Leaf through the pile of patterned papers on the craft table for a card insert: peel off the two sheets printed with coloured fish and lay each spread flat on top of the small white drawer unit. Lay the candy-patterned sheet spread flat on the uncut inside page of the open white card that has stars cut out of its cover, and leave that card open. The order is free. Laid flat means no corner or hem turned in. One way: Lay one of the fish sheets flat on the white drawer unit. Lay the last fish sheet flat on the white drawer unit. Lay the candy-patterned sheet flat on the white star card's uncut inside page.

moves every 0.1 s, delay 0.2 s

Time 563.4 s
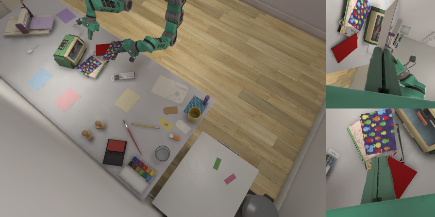C567 R370761488470586460420500560000e422761583 L422745455410541514460409507001e510778512

B494512496
B492517495
B490522493
B488527491
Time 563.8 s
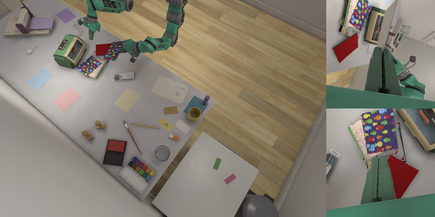C567 R372761488470586460420500560000e425761583 L424745454410541515460409507001e512778511

B485532489
B483536488
B481541487
B479545486
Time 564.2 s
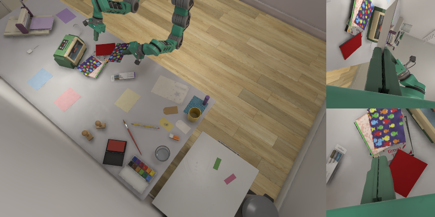C567 R382761485469586461422500563000e436761579 L433745450410541517460409508001e521778506

B478549485
B476552483
B475556482
B473559481
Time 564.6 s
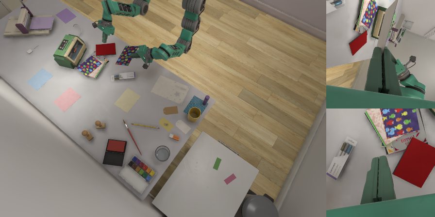C567 R397761481467586462425500566000e454761573 L447745444411541521460409510001e537778496

B472562480
B471564479
B471567479
L500500500 B469569478
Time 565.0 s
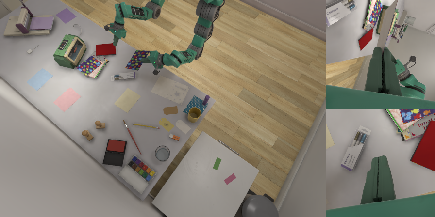C567 R420761474465586464429500570000e485761561 L467745434413541527461409512001e562778478

B469569478
B469570478
B468572477
B468572477
